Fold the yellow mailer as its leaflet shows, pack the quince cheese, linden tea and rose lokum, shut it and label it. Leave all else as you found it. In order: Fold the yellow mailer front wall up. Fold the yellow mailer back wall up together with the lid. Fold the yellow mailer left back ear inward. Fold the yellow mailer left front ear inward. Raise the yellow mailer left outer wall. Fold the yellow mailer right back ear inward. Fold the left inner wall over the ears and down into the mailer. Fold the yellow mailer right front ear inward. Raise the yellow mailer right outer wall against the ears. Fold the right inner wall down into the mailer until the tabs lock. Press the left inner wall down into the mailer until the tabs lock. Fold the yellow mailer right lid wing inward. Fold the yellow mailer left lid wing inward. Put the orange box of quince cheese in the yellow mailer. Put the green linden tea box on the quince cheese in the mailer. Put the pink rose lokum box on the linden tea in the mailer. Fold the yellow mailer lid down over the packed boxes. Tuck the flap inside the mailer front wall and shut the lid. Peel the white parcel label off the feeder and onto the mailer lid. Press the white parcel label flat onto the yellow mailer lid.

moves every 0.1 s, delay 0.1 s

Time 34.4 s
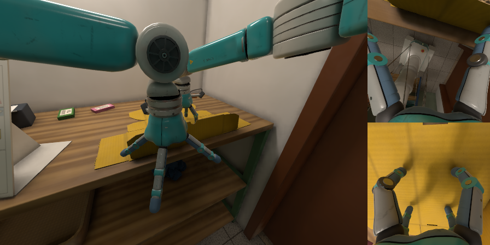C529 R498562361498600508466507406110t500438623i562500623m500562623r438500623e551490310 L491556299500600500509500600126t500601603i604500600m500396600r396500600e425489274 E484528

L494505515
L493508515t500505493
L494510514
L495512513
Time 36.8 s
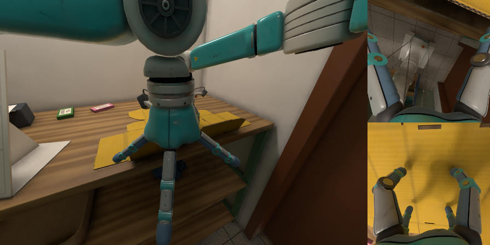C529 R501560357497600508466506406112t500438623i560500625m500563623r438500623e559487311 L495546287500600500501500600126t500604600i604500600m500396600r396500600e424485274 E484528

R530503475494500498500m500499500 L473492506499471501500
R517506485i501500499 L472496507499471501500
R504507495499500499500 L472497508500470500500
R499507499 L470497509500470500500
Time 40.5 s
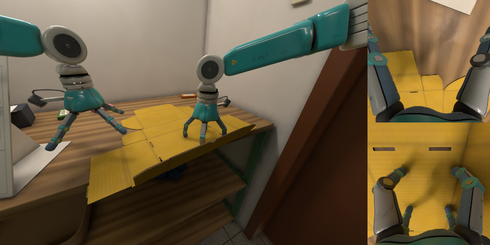C529 R518563333501600500477500403110t500438623i563500623m500561623r438500623e583486311 L435551324500600500405500532126t500604600i604500600m500396600r396500600e397487264 E484528

R501503500504500502500 L499507498
R501502500507500504500i492500502 L497516497
R502502499508500505500 L495519498500501500500
R501502499508500505500 L496517500500502500500
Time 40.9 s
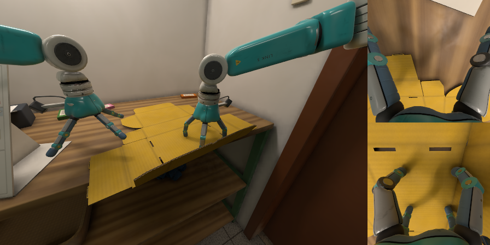C529 R518563333498600506477506403110t500438623i562500623m500562623r438500623e584485311 L434556323500600500405500532126t500604600i604500600m500396600r396500600e396489264 E484528

R501502499508499505500 L496517501500503500500
R501502499509499505500m500500501 L497517501500504500500
R501502499509500505500i492500502 L497515502500505500500
R501502500508500505500 L497514502500504500500
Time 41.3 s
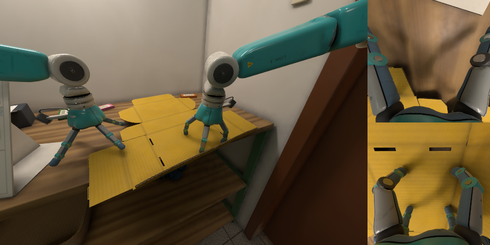C529 R518562332492598519476517404111t500438623i562500623m500562623r438500623e590485310 L432564324500600500408500538126t500604600i604500600m500396600r396500600e398494263 E484528

L498509502
Rm500499500 L499503501500501501500
R500505501502499501500r499500500
L499500500
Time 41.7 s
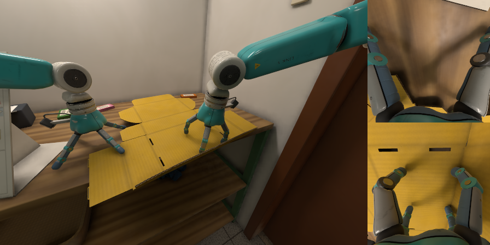C529 R518561332490597522476519405111t500438623i562500623m500562623r439500623e591484310 L432567325500600499408501540126t500604600i604500600m500396600r396500600e398495263 E484528

hold
Rm500499501 L500500501501501501500m500499498
L501500509501504501500
L503499517500508501500
Ri492500501 L504494519500509501500
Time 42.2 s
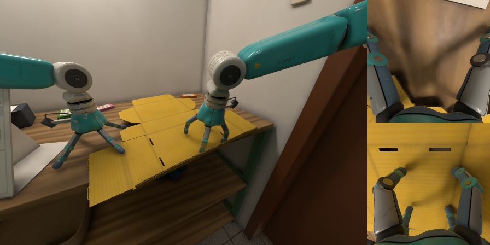C529 R518561332490597522476519405111t500438623i562500623m500562623r438500623e591484310 L432567327501600500410501544126t500604600i604500600m500395599r396500600e402495265 E484528

L503489517501508501500m500499499
L502485512501506501500
L502483508501504501500
Rm500498500 L504489507501503500500
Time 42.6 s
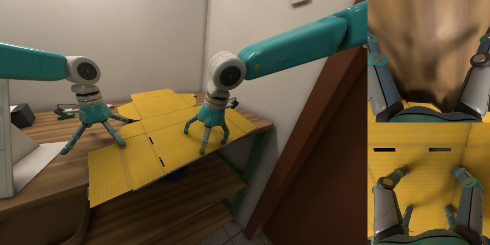C529 R518562332490597523476520405111t500438623i562500623m500562623r438500623e591485309 L433562333500600500416500554126t500604600i604500600m500396601r397500601e407493268 E484528

Rr501500500 L507497508502502500500m500498498
L510504508502501500500r497500496
L510508508502501500500
Rr502500500 L510509508502502500500r496500495
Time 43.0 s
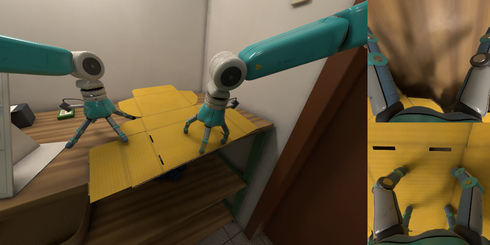C529 R518562332490597523476520405110t500438623i561500623m500561623r437500623e591485309 L436561336500600502417499556126t500604600i604500600m500397601r397500601e410493269 E484528

L510509508502502500500
L511511508503501500500r495500493
R500505502500500501500m500500501 L511511508503500501500
R499506503497500499500i494500502m500501501r499500500 L508506506m500499499r495500493
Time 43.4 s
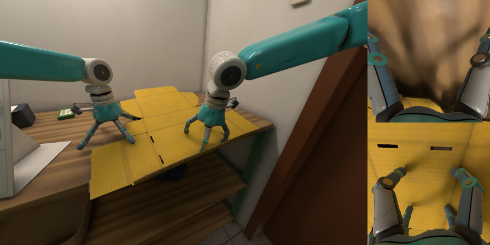C529 R518561332490597522476519405109t500438623i561500623m500560623r439500623e591484310 L440566340502600504419499558126t500604600i604500600m500395599r397500601e418496271 E484528

R498508503493500497500 L506500504501501502500
R498509503492500496500 L503497502r494500491
R498509503492500496500m500502500 L502496500
R499508502491499497500 L501496499501500503500r493500490
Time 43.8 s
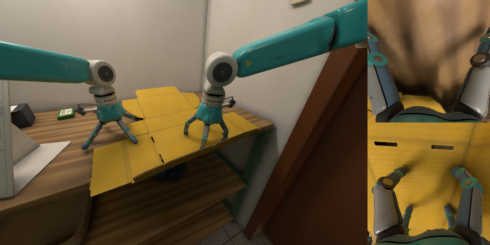C529 R518562333496599511477509403109t500438623i562500623m500561624r438500623e586485311 L441566340502600504419499559126t500605599i604500600m500396600r397500601e419495271 E484528

R499509502491499497500 L500494500500501502500
R499508501494499498500r501500501e489503502
Rt500502501 Lm500499498r493500490
hold
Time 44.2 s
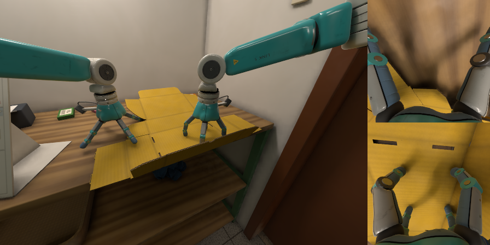C529 R518563334500600502476502403111t500437623i561500624m500561624r437500623e583484311 L441565340500600503420498560126t500605599i604500600m500396600r396500601e419495271 E484528

R500507498i495500501r501500501 Lr493500489
hold
Rt500503501r502500501
R500510498
